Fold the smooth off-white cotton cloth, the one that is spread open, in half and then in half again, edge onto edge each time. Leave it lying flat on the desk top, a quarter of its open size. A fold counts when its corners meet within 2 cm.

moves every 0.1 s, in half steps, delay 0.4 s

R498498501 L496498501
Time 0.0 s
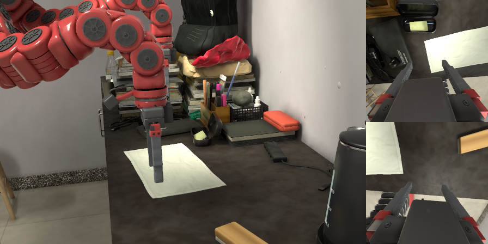C517 R482593469500600500519500402080e433527467 L483580589500600500518500402080e436518579

hold
Re501498504 Le501500504
Re502496506 L498500501e502496506
Re500492508 Le500492506
R497498503e501490510 Le500490506
Re501488510 Le498488507
Re501486510 Le498486507
Re500482513 Le498482507
Re500478515 Le499480509
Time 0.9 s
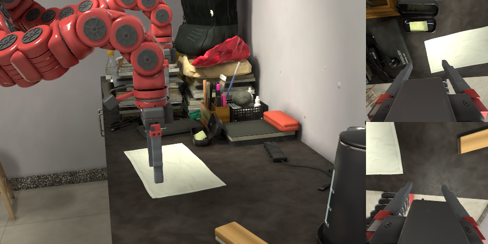C517 R482593469500600500518500402080e433527467 L483580589500600500518500402080e436517579

Re501476516 Le497478511
Re503476516 Le497478511
Re503476516 Le498478513
Re503476516 Le500478513
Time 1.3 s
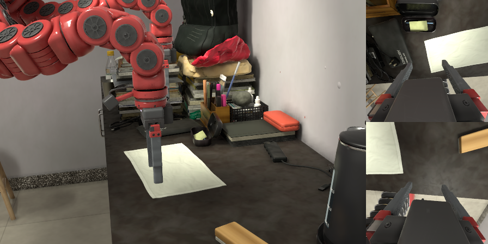C517 R482593469499600500518500402080e433524469 L483580589499600500518500402080e435514580

Re503476518 Le498476515
Re503476518 Le500476513
Re505478517 L496498501e498480513
Re505480515 L499496503e502482514
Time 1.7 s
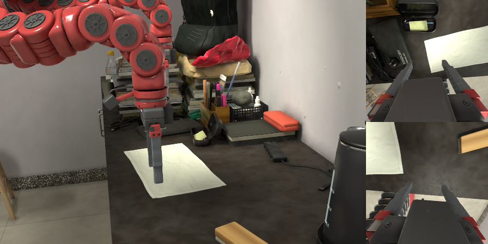C517 R482593470499600500518500402080e433520471 L483580589499600500518500402080e435510581

Re506484513 Le502484512
hold
R498494501
Re504492505 Le502494508
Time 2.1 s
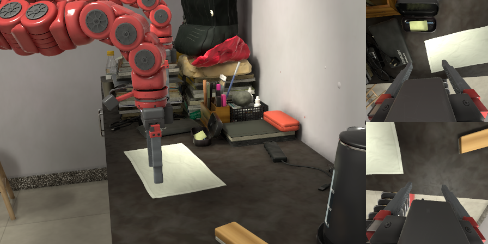C517 R482593469500600500518500402080e433516474 L483580589499600500518500402080e434506583

hold
hold
R499498503
hold
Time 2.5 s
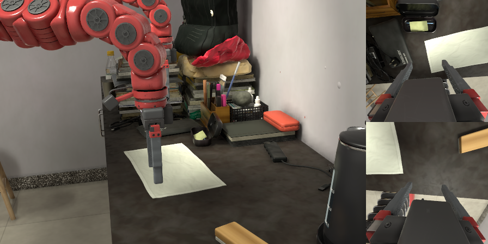C517 R482593469499600500518500402080e434514475 L483580589500600500518500402080e434504584

hold
R496496508501500496496 L492500496501500496496
R495496518502498493485 L480504489501498491485
R494498540504496486500 L462516478503496484500
R493500559504494480485 L442526470504494480480e412546400
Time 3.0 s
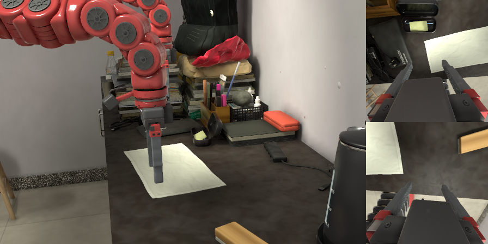C517 R482593469500600500518500402080e434513476 L483580589500600500518500402080e434504585

R489508579506494473500 L424542463507494475500e384560392
R486516590509492470483 L415552462510492472483e363566398
R488524596512492465500 L415562464513492467500
R489532593512492465494 L420570466513492467495
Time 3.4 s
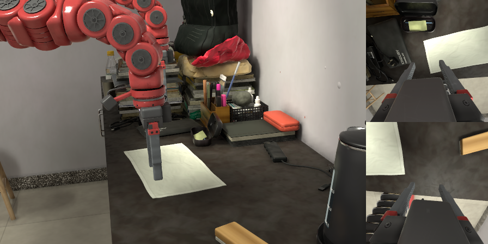C517 R482593472503600501520500402065e431514474 L481581587505600501519500402065e429506578

R490546581510492465500 L430576470511492467500
R495554571511492467500 L442580474509492468500
R493566550509492470500 L459582481509492468500
R496566533508494472500 L472578486508492470500
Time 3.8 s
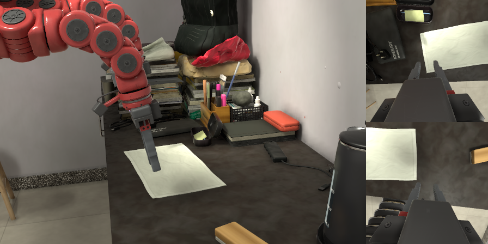C517 R481596487520598505524500403034e419519474 L468590580521598505523500403034e407516561

R497554516505494477500 L482562489505494477500
R498536507503496484500 L489542493503496484500
R500518500501498491500 L494522495
hold
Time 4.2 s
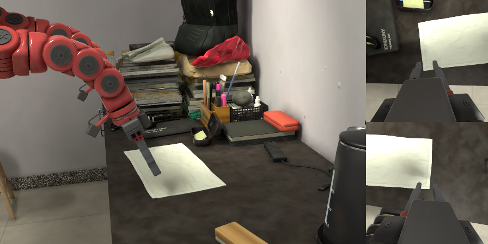C517 R480605499538592512528501404030e408528477 L458604576538592512528501404031e386525554

hold
R498498501499500498500 L501498502
hold
hold
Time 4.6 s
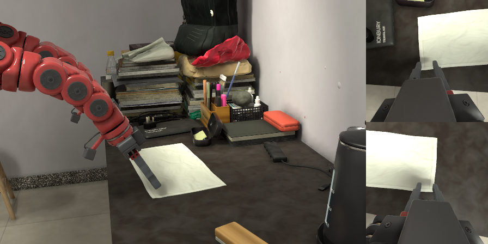C517 R479613501546587515531500405030e403534478 L455612575547587516531500405031e380531553

hold
hold
R498496501 L498496501
R496494501 L496496501
